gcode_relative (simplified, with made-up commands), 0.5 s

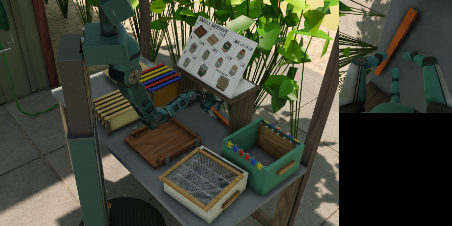R 556 318 54, 45 18 -88, -81 -32 -48, 42, tips 0 -29 152, 25 15 152, -25 15 152. Base. Camera 72 -1353 1360, 11 79 -61, 99 -13 1

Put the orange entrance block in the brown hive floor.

G91 G1 X10.7 Y5.5 Z-4.6 A-0.4 B1.1 C0.0 S42.4
